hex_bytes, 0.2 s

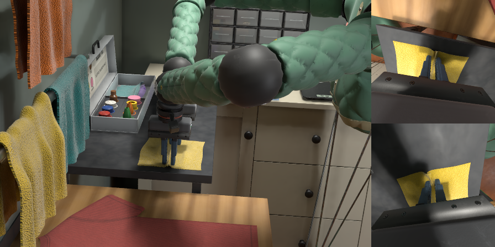R -1 695 1632, 0 100 0, 100 0 -10, 11. L -17 695 1492, 0 100 1, -99 0 11, 12. Base. Camera 708, 2 37 93, 100 -4 0

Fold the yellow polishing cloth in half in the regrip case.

7FD7F57FF800800800EC57F77FC8017F27F67E5EB9800800800
